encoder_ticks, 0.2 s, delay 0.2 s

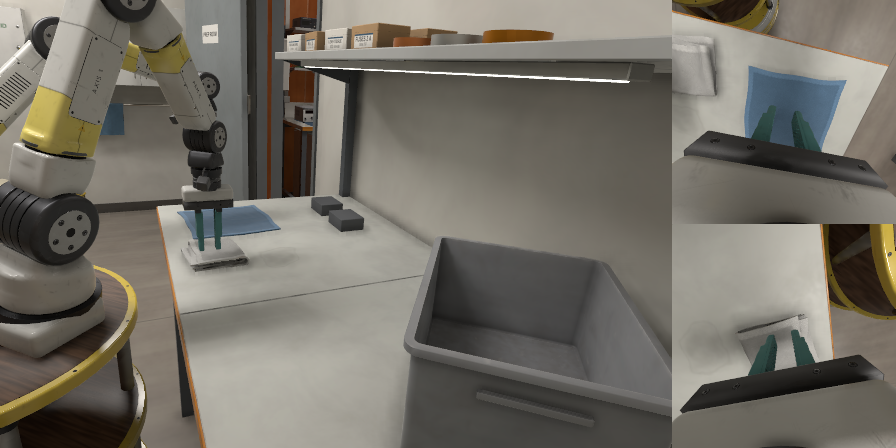R joints 2 13 -5 132 -14 35 -40, 437 -213 58, 0 0 -100, -70 71 0, 27. L joints -14 42 12 71 -17 72 -17, 669 -36 154, 0 0 -100, 72 70 0, 30. Camera -386 -834 473, 89 32 -33, 36 -93 6
2066,2191,1988,3550,1890,2448,1594,27,1888,2528,2182,2854,1849,2867,1857,30

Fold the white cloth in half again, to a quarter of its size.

2059,2198,1986,3573,1880,2420,1613,27,1888,2527,2182,2856,1849,2866,1857,30
